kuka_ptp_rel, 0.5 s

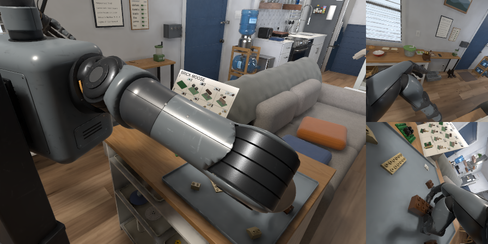R joints -47 80 -4 98 -9 6 54, 371 -546 38, 18 -25 -95, 90 42 6, 14, tips 16 25 108, 26 66 110, 6 44 66, -13 41 58. L joints -28 78 64 134 -111 84 -73, 440 349 468, 66 -33 -67, -41 -91 5, 96, tips 17 13 122, 29 -106 123, 6 -107 125, -18 -107 121. Torso joints 755. Base. Camera -263 -501 617, 81 34 -48, 41 -91 4

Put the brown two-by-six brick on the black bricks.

R: PTP_REL {A1 7.69, A2 13.87, A3 -7.00, A4 5.08, A5 -2.91, A6 8.75, A7 1.14}
R: GRIP(0.0)
R: SET_middle({middle_x 0.0, middle_y 0.5, middle_z -1.6})
R: SET_ring({ring_x -0.1, ring_y 0.9, ring_z -1.1})
L: PTP_REL {A1 0.30, A2 0.47, A3 0.29, A4 -0.41, A5 0.44, A6 0.35, A7 -0.06}
SET_torso({t1 -3.7})
